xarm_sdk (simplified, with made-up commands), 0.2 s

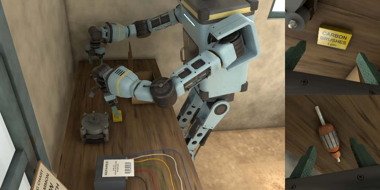R 591 -302 67, 6 0 -100, -84 54 -5, 65. L 482 155 64, -27 -1 -96, 3 -100 1, 98. Base. Camera 502 1096 812, -13 -80 -58, -99 14 3
right.set_servo_cartesian([590.8, -301.9, 67.2, -177.2, 1.6, -122.5])
right.set_gripper_position(503)
left.set_servo_cartesian([481.5, 154.9, 63.9, 179.7, 15.7, 1.7])
left.set_gripper_position(757)
base.move(0.0, 0.0, 0.0)

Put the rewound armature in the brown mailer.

right.set_servo_cartesian([592.7, -303.5, 66.2, -177.2, 1.6, -120.5])
left.set_servo_cartesian([481.6, 154.9, 57.4, 179.7, 16.2, 1.7])
